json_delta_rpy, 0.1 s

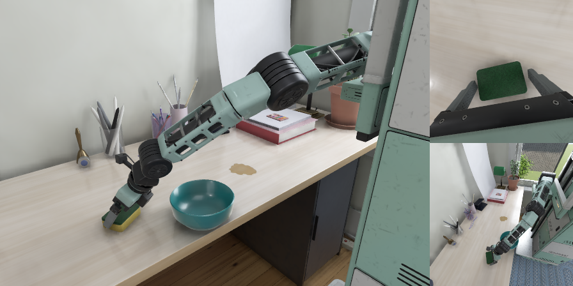R 586 544 33, 49 27 -83, 49 -87 0, 110. Camera -119 783 549, 71 -58 -41, -63 -77 0

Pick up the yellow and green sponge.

{"arm": {"position": {"x": 0.0, "y": -0.3, "z": -1.9}}}
